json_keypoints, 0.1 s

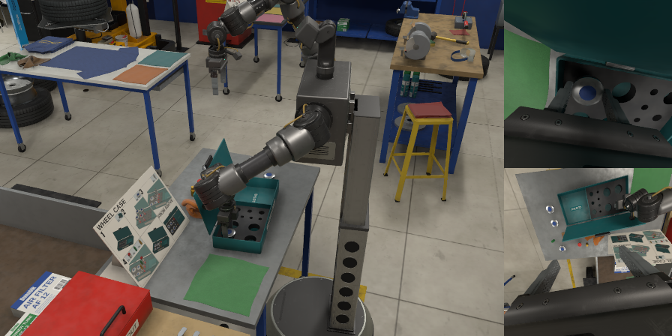R 456 -28 1427, 0 0 -100, 0 100 0, 110. L 388 213 897, 0 0 -100, -5 -100 0, 55. Base. Camera -18 1654 2168, 17 -82 -54, -98 -19 -2
{"right": {"points": [456.0, -28.1, 1547.2, 456.0, -93.2, 1427.2, 456.0, 36.8, 1427.2]}, "left": {"points": [388.1, 213.1, 1017.4, 385.9, 175.6, 897.4, 389.7, 250.7, 897.5]}, "base": [0.0, 0.0, 0.000]}

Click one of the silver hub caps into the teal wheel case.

{"right": {"points": [456.1, -27.9, 1547.2, 456.1, -93.0, 1427.2, 456.1, 37.0, 1427.1]}, "left": {"points": [388.3, 213.3, 1014.2, 386.4, 180.7, 894.2, 389.7, 246.0, 894.2]}}
